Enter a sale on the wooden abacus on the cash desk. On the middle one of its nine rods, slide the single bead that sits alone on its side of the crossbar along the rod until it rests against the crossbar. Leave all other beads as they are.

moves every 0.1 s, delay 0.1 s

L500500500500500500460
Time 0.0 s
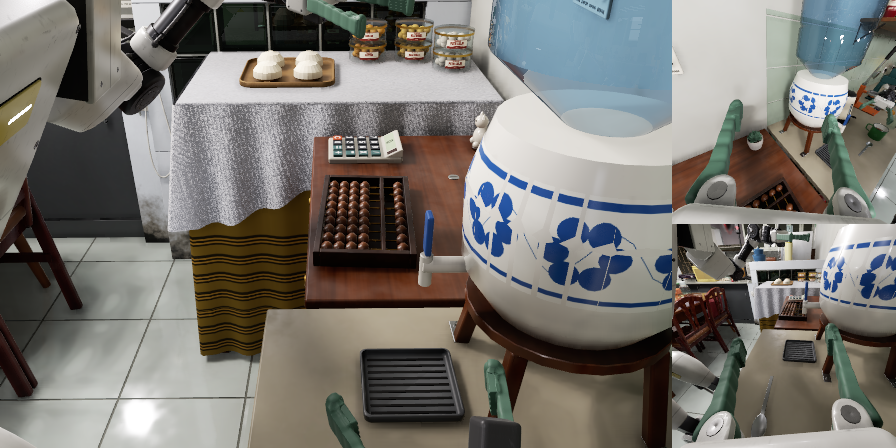C531 R518601350486512598598486516124e463587232 L521550498580515442441508420124e402586535

L502504495500499501460
L506511489500498502460
L511522488501495505460
L514535491501492509460
L515543498501489511460
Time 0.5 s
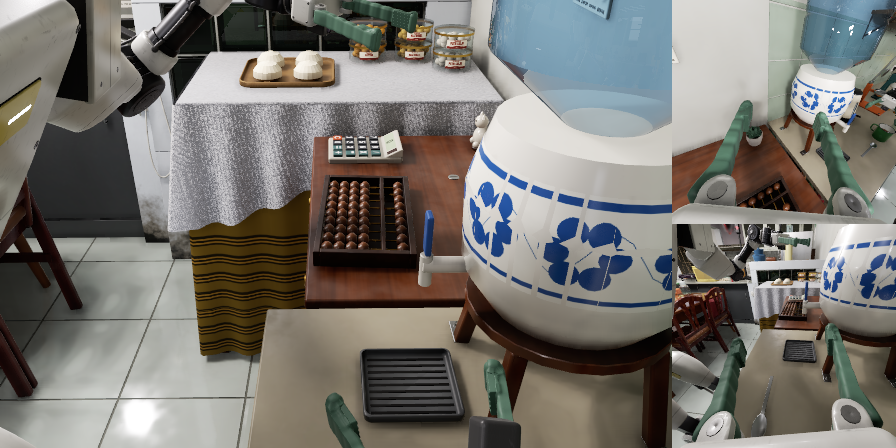C531 R518601350486512598598486516124e463587232 L526560494583522448446505416082e402587535

L515545505501488512460
L514545510501487513460
L511545512501487513460
L508544514501487513461
L506542516501487513500
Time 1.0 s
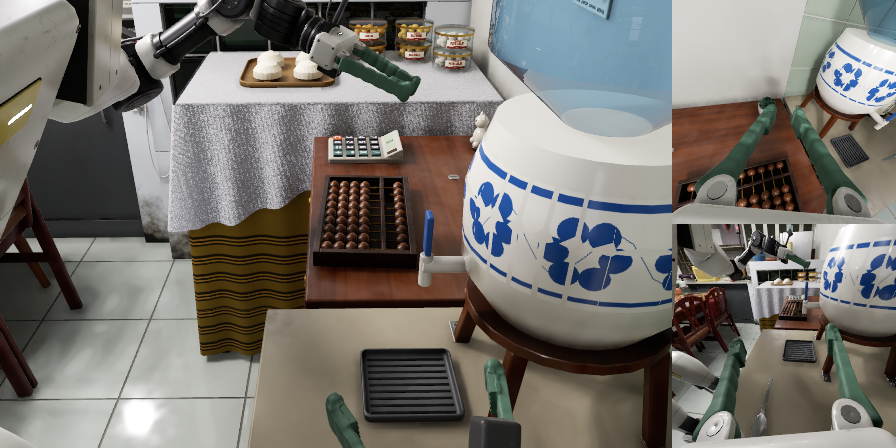C531 R518601350486512598598486516124e463587232 L532582498585540466465496407017e402585535

L504540517502487513500
L502539517502487513500
L500538517501487513500
L499537517501488514500
L497536517501488513500
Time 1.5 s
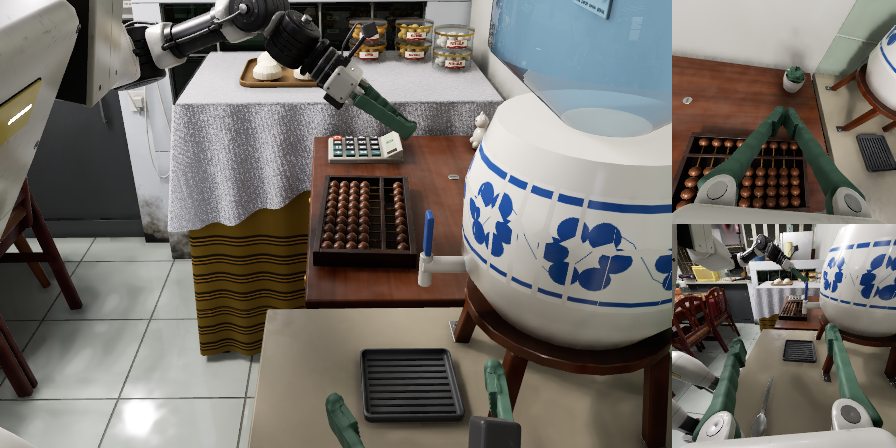C531 R518601350486512598598486516124e463587232 L533604507578561487489492401000e404577538

L495534516502488513500e514469508
L493530514501489512500
L493522513501490509500
L493520510501492508500e514499499
L493519510501493508500e514517496
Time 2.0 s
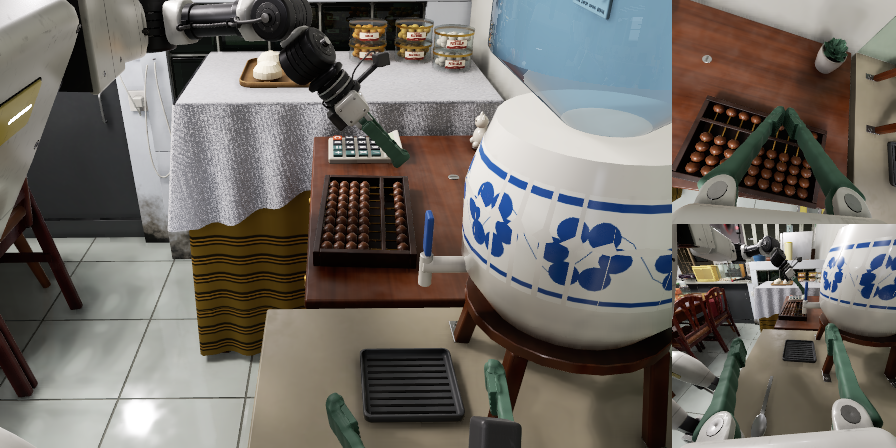C531 R518601350486512598598486516124e463587232 L530621516564577504512494401000e413563542

L492522510501492509500e518519494
L491524510501491510500e520517494
L492520508501492509500e519511495
L493516506501493507500e516506496
L495511505501495505500e512502497
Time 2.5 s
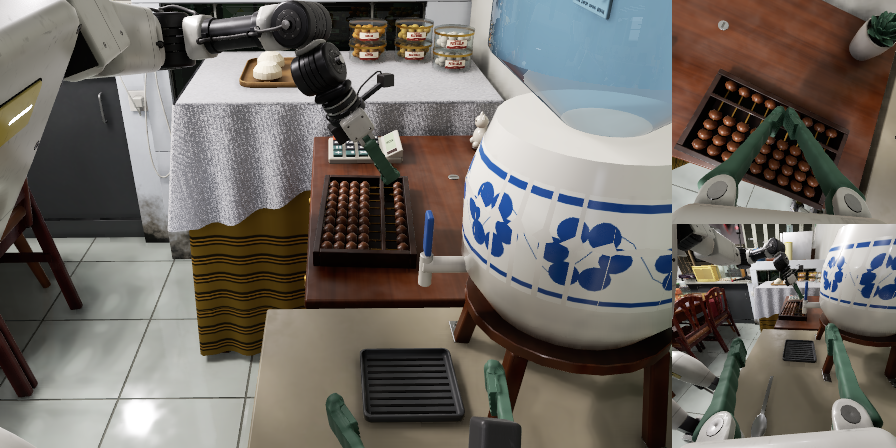C531 R518601350486512598598486516124e463587232 L527631520551585512526498403000e420570540

L497509503500497504500e508501498
hold
hold
hold
hold
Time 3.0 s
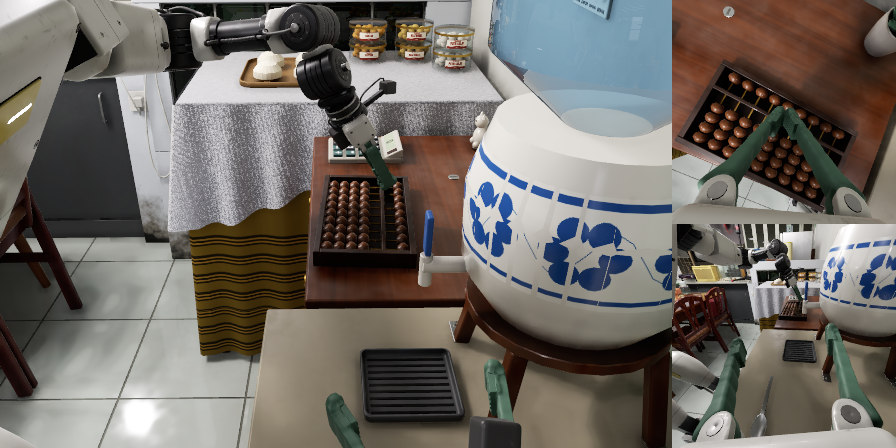C531 R518601350486512598598486516124e463586232 L525634521547587514530500404000e423570539

L505504500e504501499
L510508500e508502498
L516512500501499500500e512508496
L518515500e515516492
L516517499
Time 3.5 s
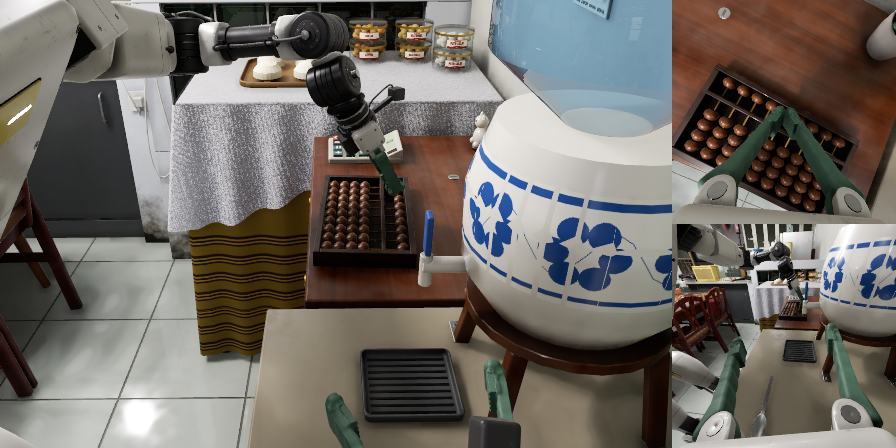C531 R518601350486512598598486516124e463587232 L530638521547587515530500405000e427572538

L512517500
L507514500
L502512500
L500508500
L499506500
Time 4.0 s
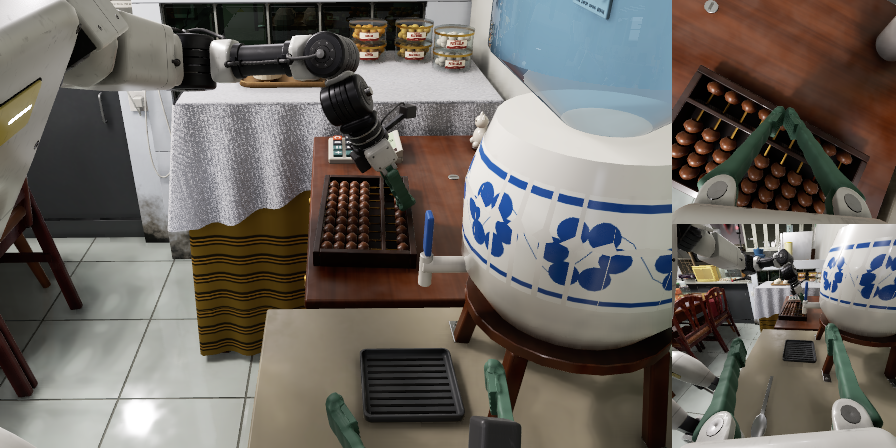C531 R518601350486512598598486516124e463587232 L535646521547587515530501405000e431578535

L497503500
L494502500
L492502500
L491502500
L491502500
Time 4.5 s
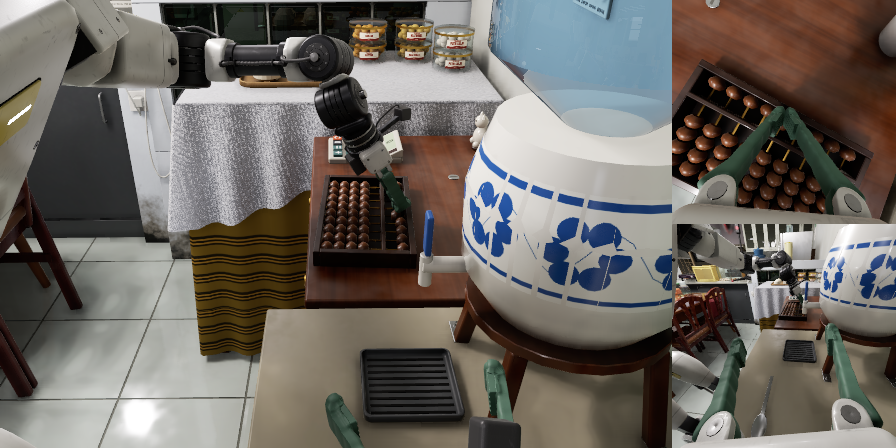C531 R518601350486512598598486516124e463587232 L532646521547587516531501405000e429577535

L492503500
L494503500
L496503500
L497503500
hold
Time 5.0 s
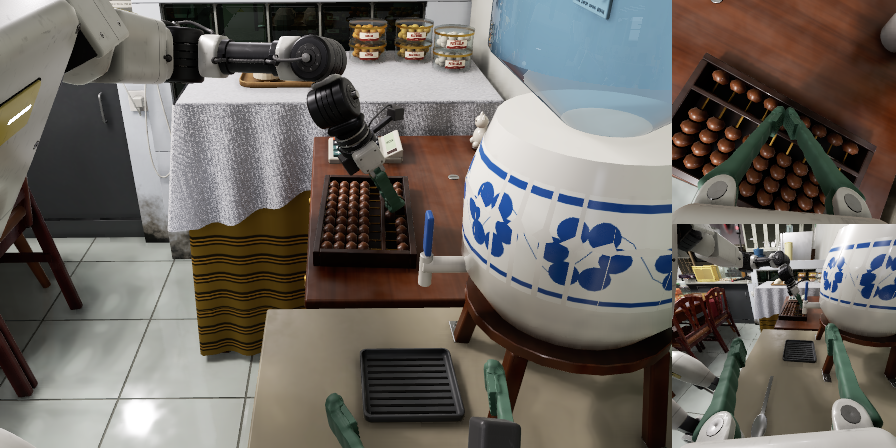C531 R518601350486512598598486516124e463587232 L530646521547587516531500405000e426575537

hold
hold
L498498500
L498492500500500500540
L497483501500500500540
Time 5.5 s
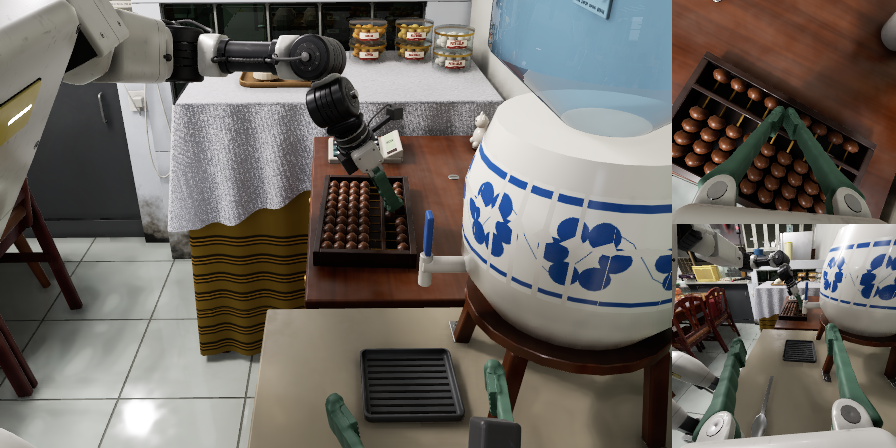C531 R518601350486512598598486516124e463587232 L529645521547587515531500405000e425574537

L494475500500500500540
L489468500500500500540
L483463500500500500540e492468508
L478462501500500501540e486462510
L475464502499500501540e482463508
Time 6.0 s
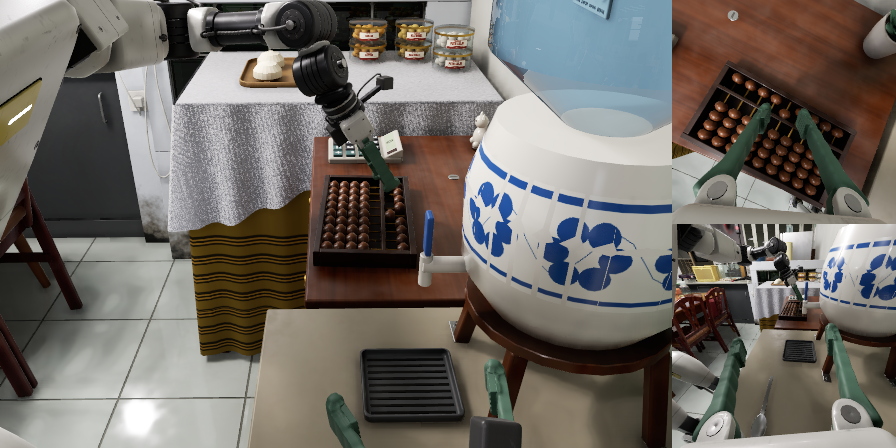C531 R518601350486512598598486516124e463587232 L523629521548586516531501405045e423565540

L475470501499500501540
L478475501500500500540
L483483501500500500540
L489490500499500501531
L495496500
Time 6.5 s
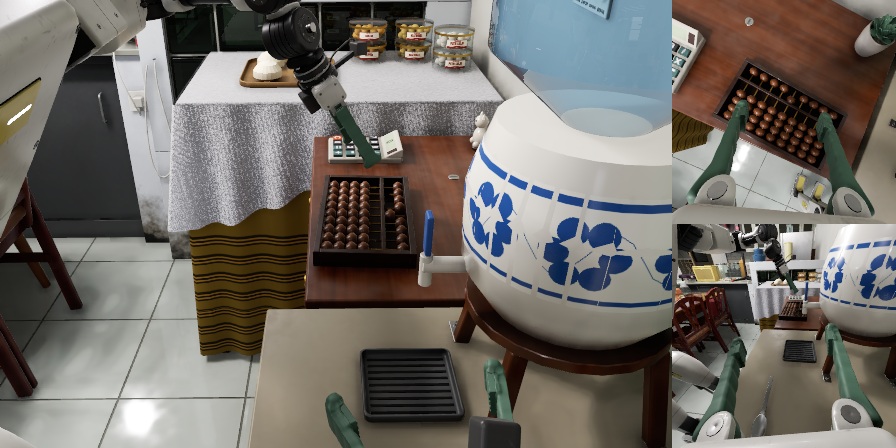C531 R518601350486512598598486516124e463587232 L512616522547587516531501405114e412547543

hold
hold
hold
hold
hold
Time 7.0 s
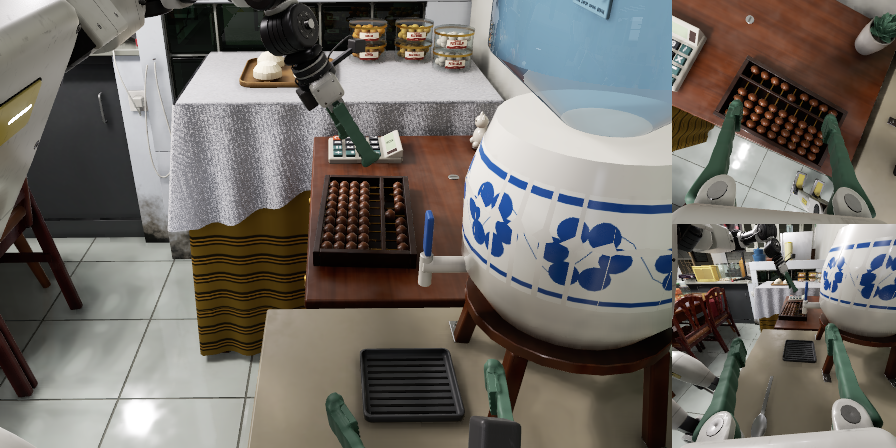C531 R518601350486512598598486516124e463587232 L511615522547587515531500405124e412546543

hold
hold
hold
hold
hold
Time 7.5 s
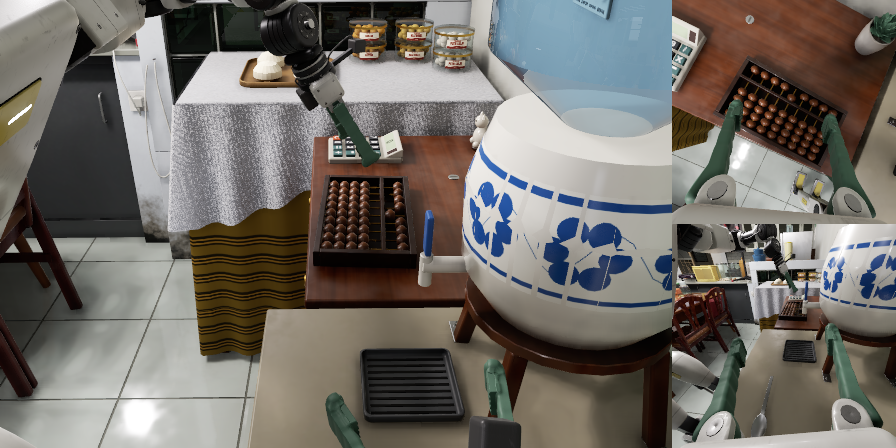C531 R518601350486512598598486516124e463587232 L511615522547587515531500405124e412546543

hold
hold
hold
hold
hold
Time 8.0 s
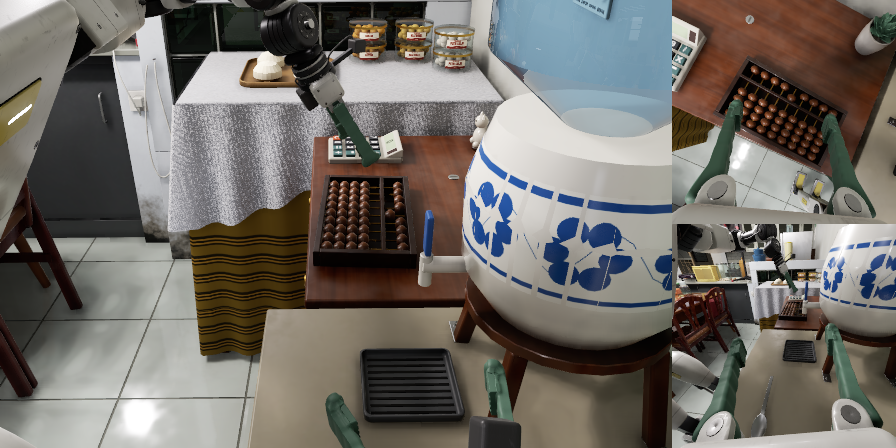C531 R518601350486512598598486516124e463587232 L511615522547587515531500405124e412546543

done
